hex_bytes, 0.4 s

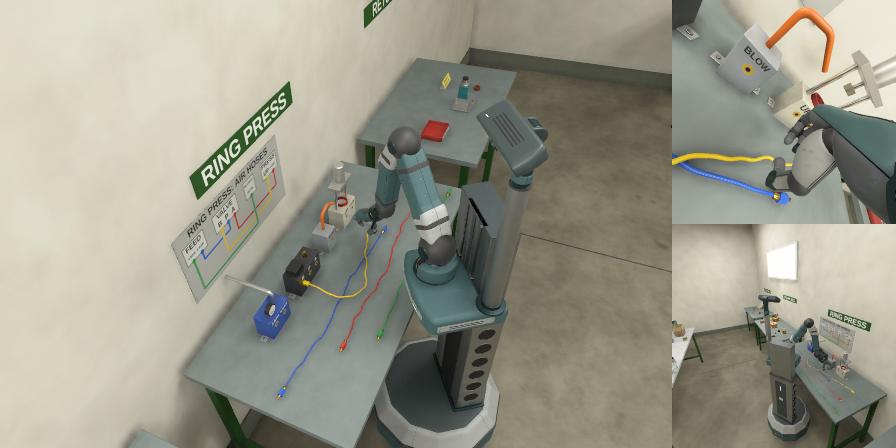R 30 1410 1417, 14 98 16, -71 -2 71, 14, tips 17 26 106, 17 68 107, 7 43 75. Base. Camera 1473, -5 70 72, 100 7 0

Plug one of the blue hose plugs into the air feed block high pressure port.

4B07499D880944456AD9A800800800800800800800800800800800800
